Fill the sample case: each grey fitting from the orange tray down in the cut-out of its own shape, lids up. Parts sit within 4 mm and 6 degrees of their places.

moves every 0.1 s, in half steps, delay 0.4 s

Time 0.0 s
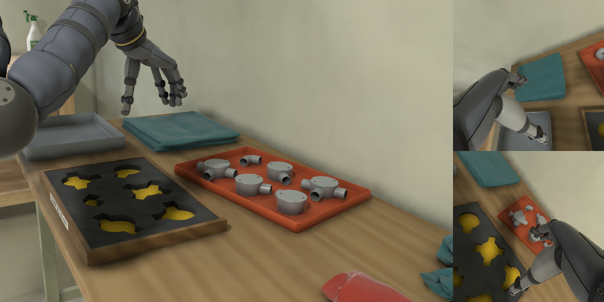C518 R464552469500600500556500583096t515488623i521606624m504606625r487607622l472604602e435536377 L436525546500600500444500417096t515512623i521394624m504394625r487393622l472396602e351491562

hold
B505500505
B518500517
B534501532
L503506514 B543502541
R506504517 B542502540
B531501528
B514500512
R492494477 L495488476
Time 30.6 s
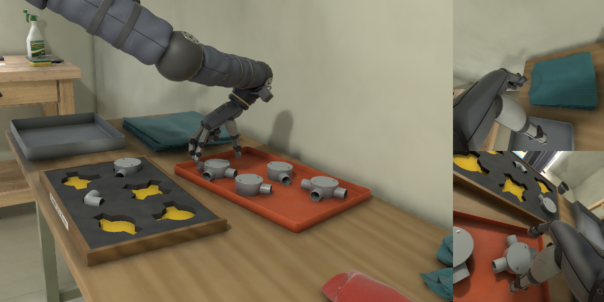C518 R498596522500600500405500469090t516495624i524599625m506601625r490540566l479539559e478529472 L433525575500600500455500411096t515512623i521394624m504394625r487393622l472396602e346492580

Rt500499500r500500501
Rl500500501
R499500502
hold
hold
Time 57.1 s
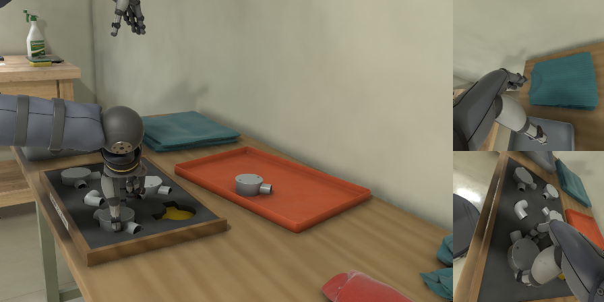C518 R453599442500600500481500598057t516510624i524583625m506583625r490542556l478542551e391534390 L433525575500600500455500411096t515512623i521394624m504394625r487393622l472396602e346491580

R500500500t500498500i500502500m500502500r500499500
Rt500497500i500503500m500503500
R500498500t500496500i500504500m500504500
R500488500t500492500i500508500m500508500r500498502l500499501
R501474503500502500500t500494500r500499506l501497503
R514460512500512500500l500499504
R530454527500522500500r500500504l500499503
R549464544500530500500r500500502l500500502
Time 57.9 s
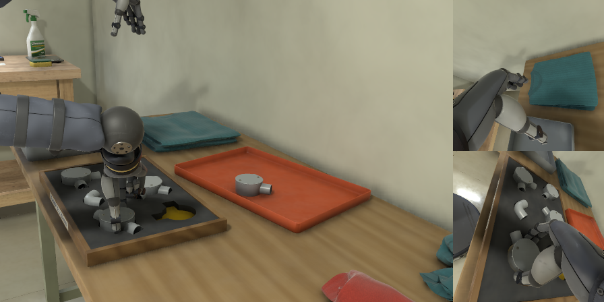C518 R453599442500600500481500598065t515506624i524586625m506586625r490542557l478542551e391534390 L433525575500600500455500411096t515512623i521394624m504394625r487393622l472396602e346491580

R563478553500536500500r500500502l500500502e534540522
R570486561501540498500r500500502
R570490561501540498500r500500502l501500502
R570494561500540500500r500500502
R570498561500540500500l501500502
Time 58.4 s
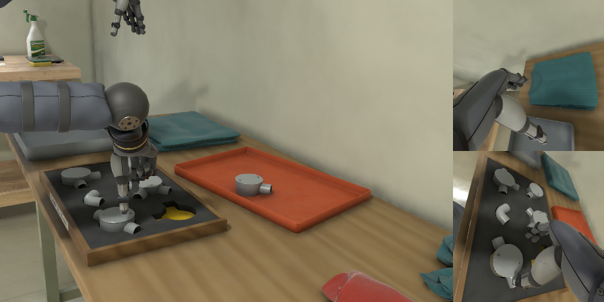C518 R459590448500600500495500600077t515500624i524593625m506593625r490540563l478540556e394535390 L433525575500600500455500411096t515512623i521394624m504394625r487393622l472396602e346491580

R570498561501538498500
R570500563501538498500l500500501e547550560
R570502563500540500500e548550569
R570502561500540500500e548544573
R568504560501540498500
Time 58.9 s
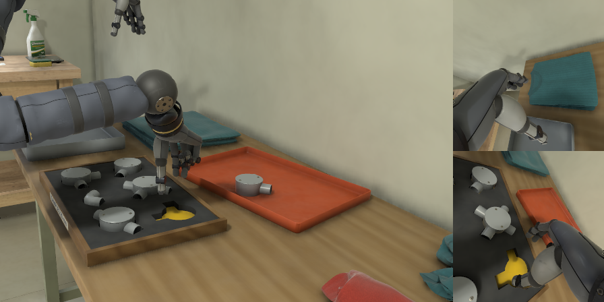C518 R480588465500600500535500594077t515500624i524593625m506593625r490540566l479540559e410549402 L433525575500600500455500411096t515512623i521394624m504394625r487393622l472396602e346491580

R568506560501540498500
R570508561500538500500
R568512560500538500500
R562516555499536497500
R554518548499532497500
